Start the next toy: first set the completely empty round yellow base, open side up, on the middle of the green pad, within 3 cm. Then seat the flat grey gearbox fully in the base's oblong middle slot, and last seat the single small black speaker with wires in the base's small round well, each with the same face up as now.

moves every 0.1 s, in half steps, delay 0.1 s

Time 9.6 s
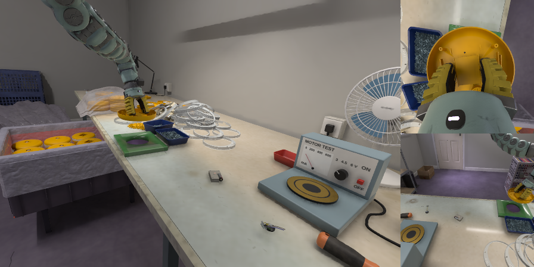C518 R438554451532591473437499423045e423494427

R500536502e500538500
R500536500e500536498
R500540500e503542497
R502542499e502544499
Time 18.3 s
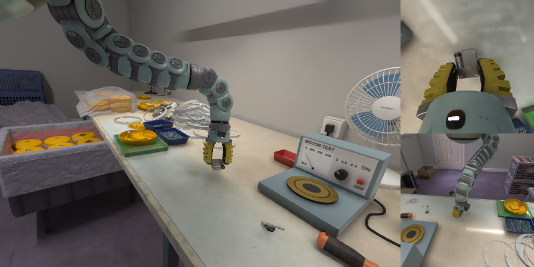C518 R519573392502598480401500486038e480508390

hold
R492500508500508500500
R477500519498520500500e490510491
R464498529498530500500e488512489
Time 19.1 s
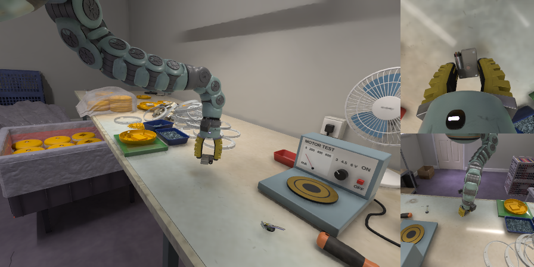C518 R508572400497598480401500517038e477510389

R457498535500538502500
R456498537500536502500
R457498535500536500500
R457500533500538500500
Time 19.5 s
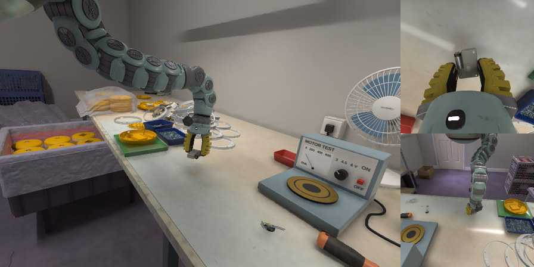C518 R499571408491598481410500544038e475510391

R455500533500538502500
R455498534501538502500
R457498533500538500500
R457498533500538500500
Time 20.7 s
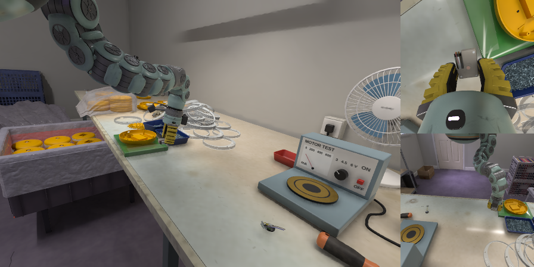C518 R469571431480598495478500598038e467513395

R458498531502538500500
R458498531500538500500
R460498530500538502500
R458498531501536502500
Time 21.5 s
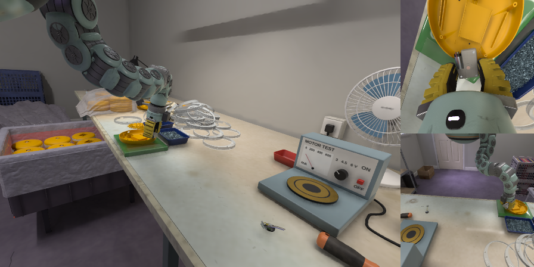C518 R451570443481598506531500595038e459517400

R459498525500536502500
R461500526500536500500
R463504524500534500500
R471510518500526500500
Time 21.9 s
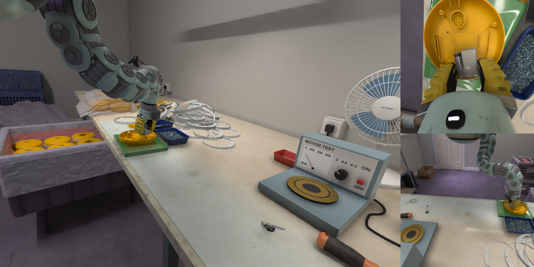C518 R442570449483598512555500583038e453520403

R486518509500514500500
R495518503500506500500
R498508500
R500500500
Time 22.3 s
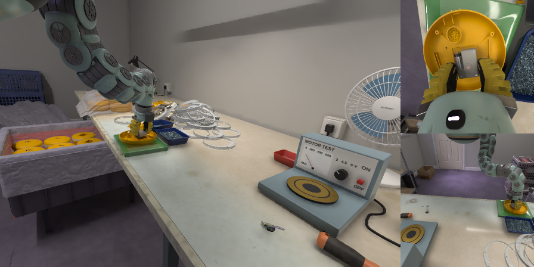C518 R439573451484598513564500577038e450521404

hold
hold
R498502500
R496506501
R496508501
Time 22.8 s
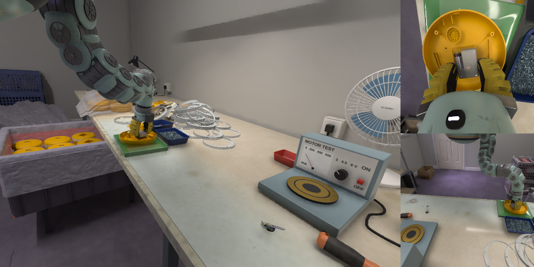C518 R439573451484598513563500577038e450522404

R498508500
R498510500
R498510500
R500506500500502500500
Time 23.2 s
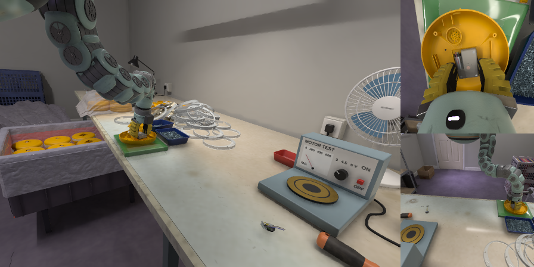C518 R438575451484598513563500577038e449522404

R500500500500500500500
R500500498
R500500498
hold
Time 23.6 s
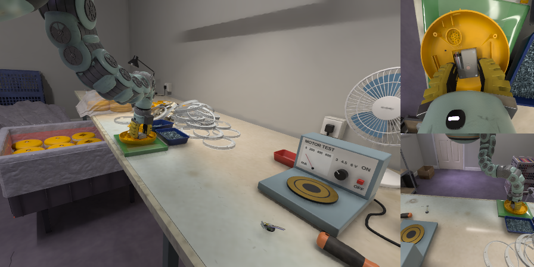C518 R438575451484598513563500577038e449522404

hold
hold
R500500500500502500510
hold
R500500500500500500500
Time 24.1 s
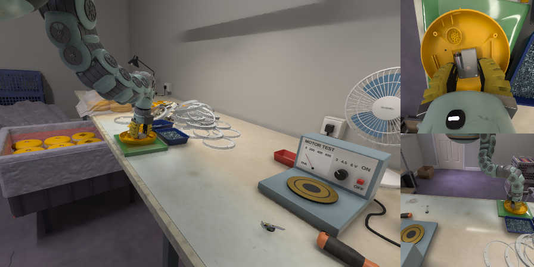C518 R438575451484598513564500577038e449522404

hold
hold
hold
R502492499
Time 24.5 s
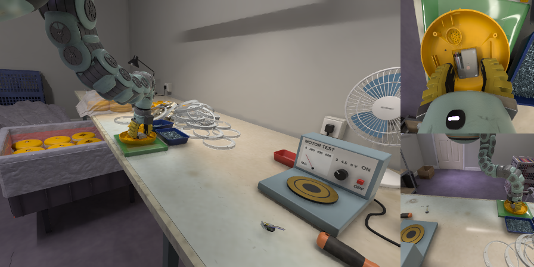C518 R438575451484598513564500577048e449522404

R505470497
R519462490503500497468
R550476471509500490500
R578496451512500484500
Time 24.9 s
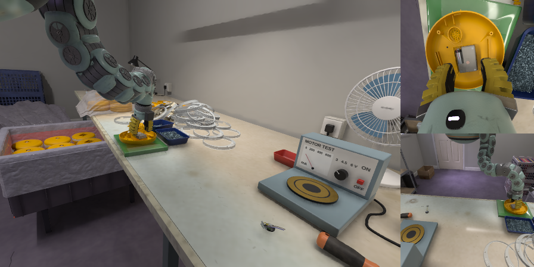C518 R444569448488598516564495577048e453520399

R588506441513500480500
R589504439513500479500e535486414
R589504437511500478500e532480417
R588506435508500477500e519484420
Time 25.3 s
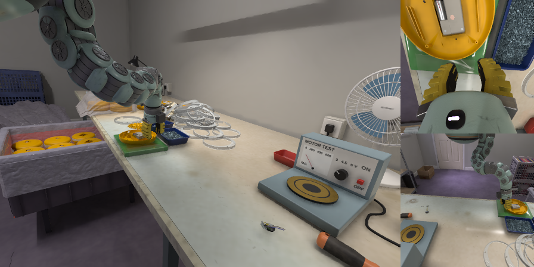C518 R460570437501597525562480576031e461517381

R586504434506500477500e505494427
R584502432504500476500e494502431
R583502427502500476500e486508437
R582504425499500477500e485508443
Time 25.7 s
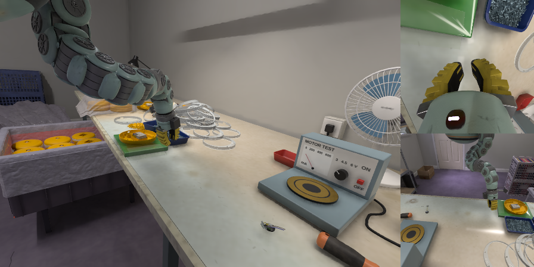C518 R481570420520594528556466575018e460517366

R580502424497502477500e487504450
R578500424494502474500e488504456
R574502421491502475500e486506462
R570502420491502477500e488506466
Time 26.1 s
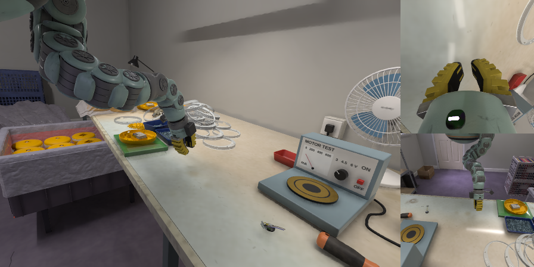C518 R496571405534591525551460576018e458519356

R568500420489502477500e489508471
R567500415487504478500e494504474
R566500415485504478500e497506479
R564500414482504479500e502504482
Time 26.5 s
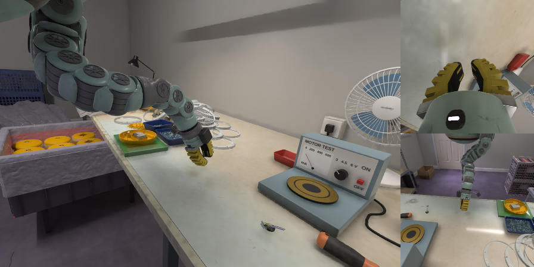C518 R511571387549586517546459579018e456520350

R560500413480506481500
R560496412480506481500e507504487
R558498411477506482500
R554498410475506484500
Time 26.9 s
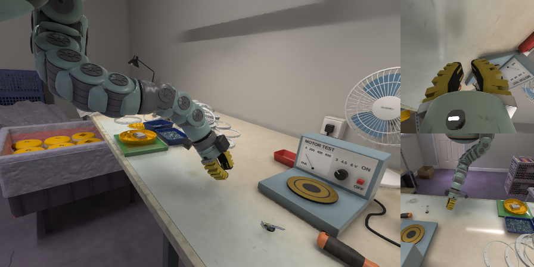C518 R526571365562578500543466584018e458520347

R551498407475506486500
R549498407474508488500
R545498408472508489500
R541496415473508492500
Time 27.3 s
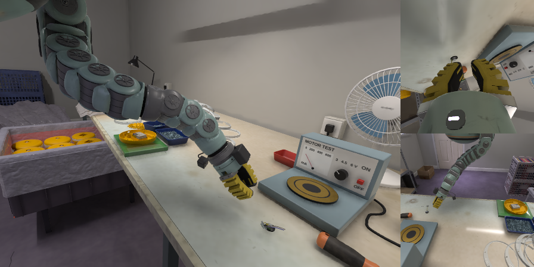C518 R537571344568571482544479587018e463520346

R534496426475508494500
R526500442481506495500
R519504463489504495500
R509506480492504498500
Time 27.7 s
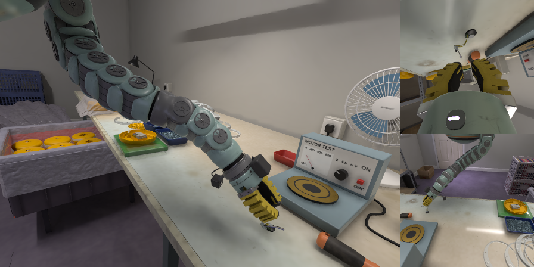C518 R543571331569566470547490588018e469521350

hold
R501502502
hold
hold
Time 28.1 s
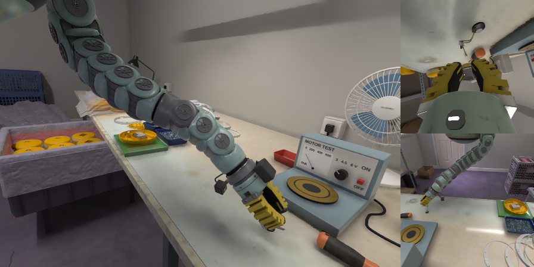C518 R543571330570564468548491587018e470521352

R504514499500496500500
R509524498500492500500
R511522498500494500500
R512518495
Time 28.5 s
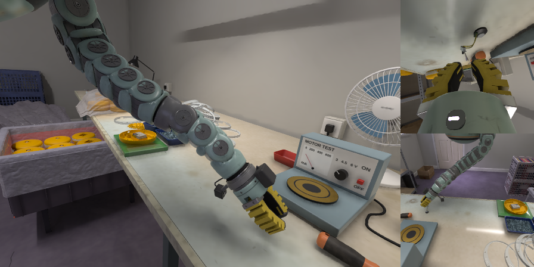C518 R545575329570565470545492589018e473523354

R514514495
R515508495500498498500
hold
R502500499
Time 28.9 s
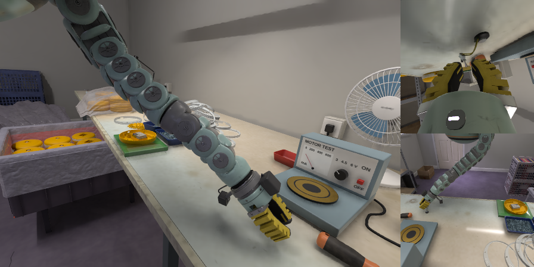C518 R547577328571564471544491589018e477523355

hold
R500500500500500500482
hold
hold
hold
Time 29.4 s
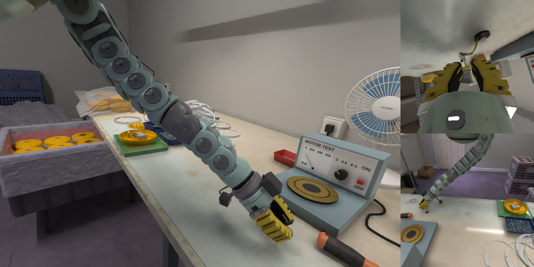C518 R547577328571564471544491589017e477523355

hold
hold
hold
hold
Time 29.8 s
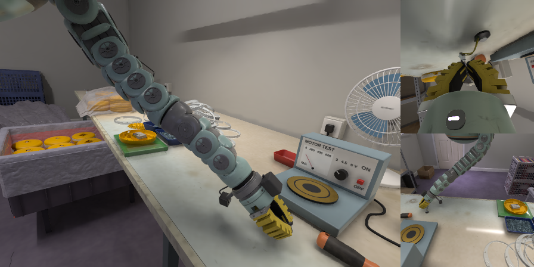C518 R547577328571564471544491589000e476523355

hold
hold
hold
R498492500
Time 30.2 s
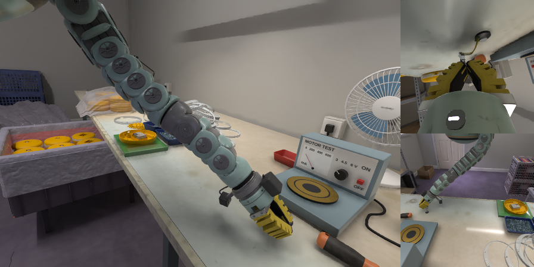C518 R547577328571564471544491589000e476523355

R500482500
R500482500
R501484502
R502490500
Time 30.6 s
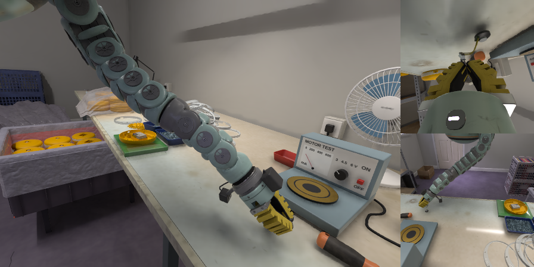C518 R547573328571564471544491589000e475522354

hold
hold
hold
R487506509500508502500
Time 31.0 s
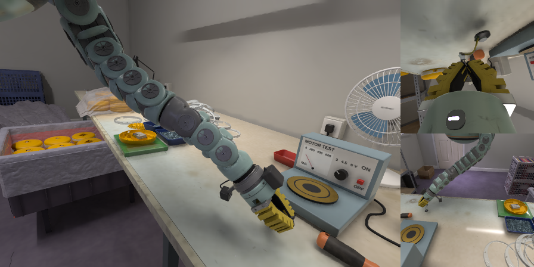C518 R547574328571564471545491589000e475522354

R477508519500516502500
R479500520500522500500
R481496518500526500500
R479496526498528500500
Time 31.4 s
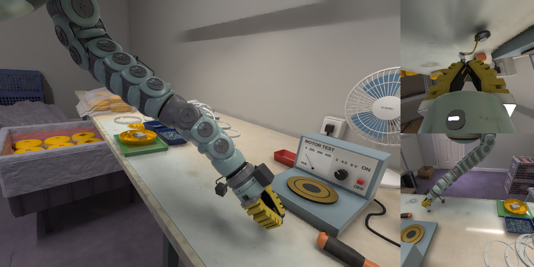C518 R543574332566565462556491582000e474520362

R470498532498530500500
R461502536500534502500
R457500535500538502500
R457498533498538501500
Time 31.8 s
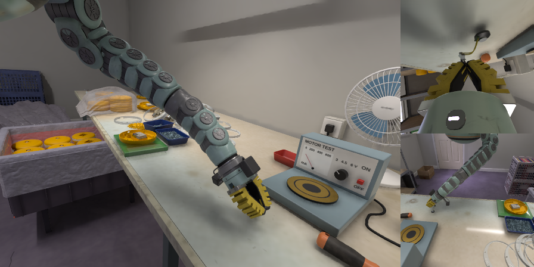C518 R536574339555565447574492567000e474517379

R457500535500538502500
R456500537500538500500
R454500536500538500500
R452500536498538501500
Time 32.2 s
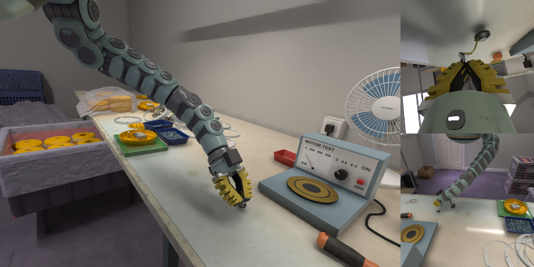C518 R526574346539565434589491544000e472517388

R455502534498534501500
R463506526500528502500
R477508519500520500500
R490512506
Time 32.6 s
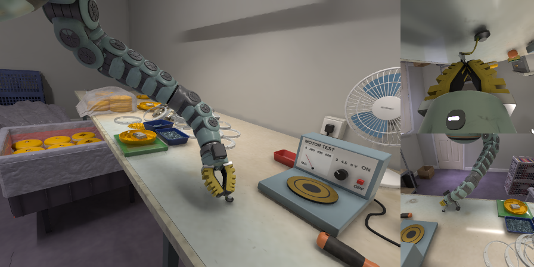C518 R518575352524564427596492525000e471518392

R496516501500504500500
R498510500e500514473
hold
hold
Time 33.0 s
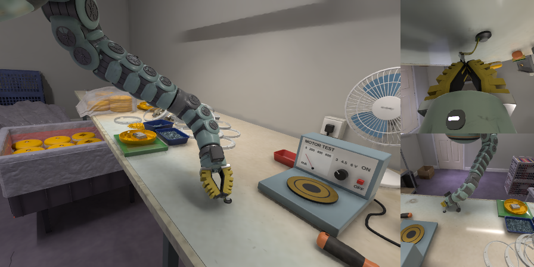C518 R518577352523564427597492523000e471521387

hold
R500500500500500500510
R500500500500500500508
hold
hold
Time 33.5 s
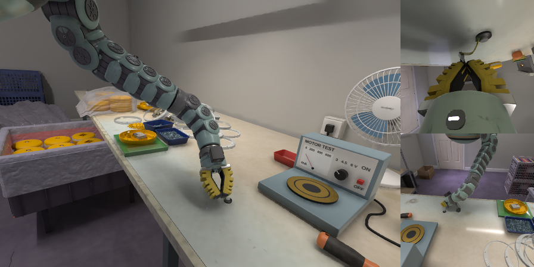C518 R518577353523564427597492523016e471521387

hold
hold
R497496505500500502500
R493484519
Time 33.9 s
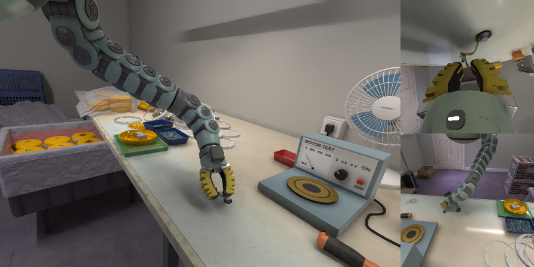C518 R518576353523564427597492523016e471520388

R493470531502500500500
R494458527504500501500
R492464515507500504500
R494484501511500507500
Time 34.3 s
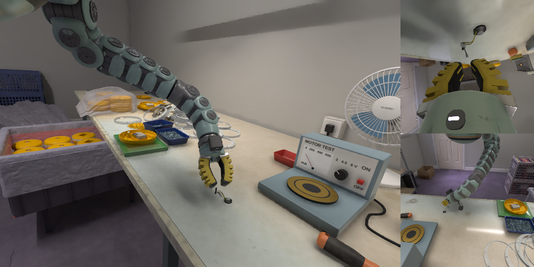C518 R516569358522567429597493523016e470512398

R496500493512500509500
R499504494514500510500e526470502
R499504496514500510500e541456508
R500502498516500510500e549448499
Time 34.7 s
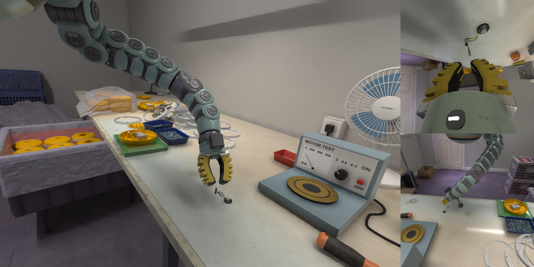C518 R515570356517575436597497523016e475505399

R501502496520498509500e547448484
R500504492520498511500e543452473
R500506492524498512500e547454458
R498506491530498513500e551452440
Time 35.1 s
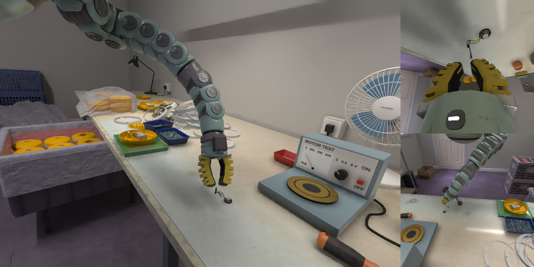C518 R515571355511585449597502524016e485495393

R500506490534496512500e549448423
R500504490537496511500e546454412
R502502490539496507500e535460406
R500502490540494503500
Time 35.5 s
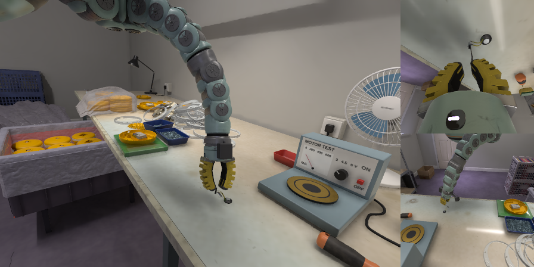C518 R515572354505597476596502528016e494485376

R501500488539494499500
R498498489540494497500
R500498490538494495500
R500498490537494490500
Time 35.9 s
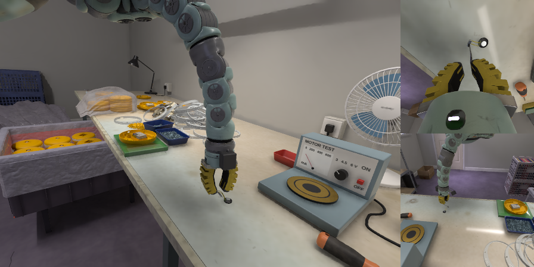C518 R515572352508600501595492532016e496482358

R502496490536494486500
R502494492537494484500
R502494492535494484500
R504496491533494481500
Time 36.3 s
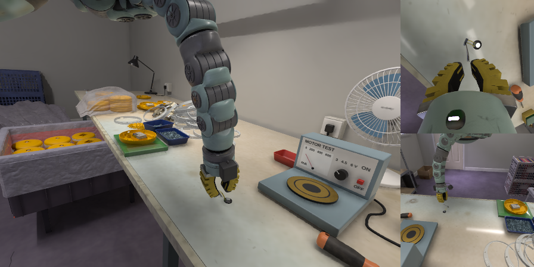C518 R516571350518595527591474531016e492483344

R504502491527496484500
R505510495515498489500
R502516500507498496500
hold
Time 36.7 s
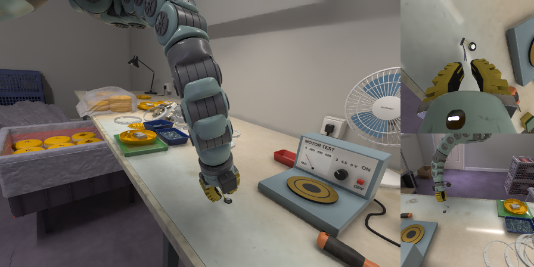C518 R517572349524588540588462530016e490489341

hold
hold
hold
hold
R500512508500496500500
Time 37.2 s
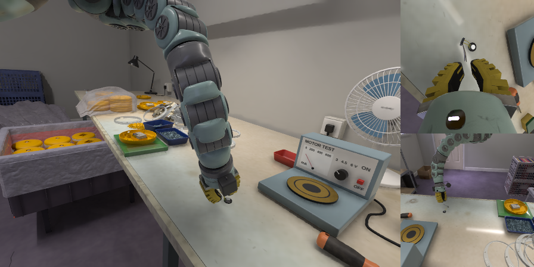C518 R517573348525588540588462529016e490490341

R503524515500494498500
R503524513500496498500
R504520509500498500500
R504518507
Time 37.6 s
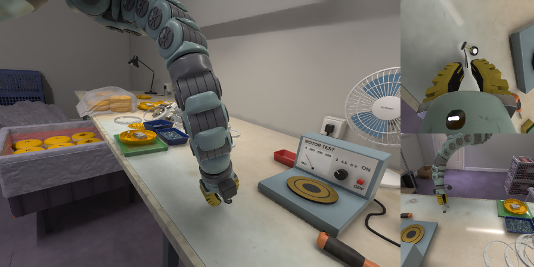C518 R517578351523588541587462532016e491495344

R504516507
R503510505
hold
hold
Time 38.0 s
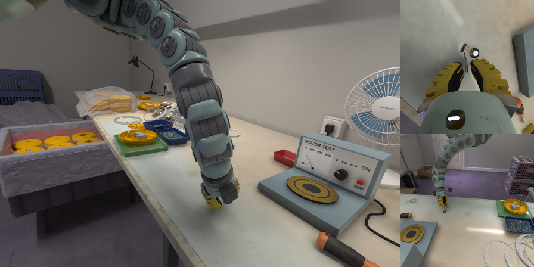C518 R518580352524588541587462532016e491497345

R500500500500500500484
hold
hold
hold
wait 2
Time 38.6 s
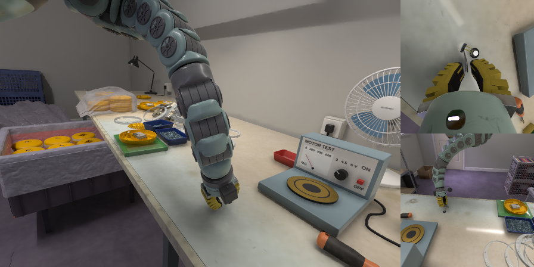C518 R518580352524588541587462532005e491497345

hold
hold
R500496500
R500480500
